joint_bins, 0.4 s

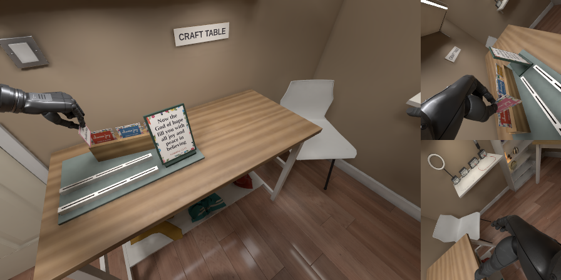R joints 5 123 27 136 -101 76 2, 428 -315 352, 84 25 -47, 4 -91 -42, 96, tips 15 -12 123, 21 106 124, 4 106 125, -13 107 122, -28 104 102. L joints 88 95 -70 92 117 -60 -56, 441 524 223, 31 8 -95, -71 68 -18, 0, tips 16 -39 124, 18 -50 125, 6 -45 63, -10 -43 56, -22 -42 51. Torso joints 241. Base. Camera 118 20 536, 72 17 -67, 22 -98 -2

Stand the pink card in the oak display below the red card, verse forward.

128 128 128 128 128 128 128 255 128 128 128 128 128 128 128 128 128 128 128 128 128 128 128 125 125 141 143 68 130 218 0 128 128 128 128 128 128 128 128 128 128 128 128 128 128 128 128 128 128 128
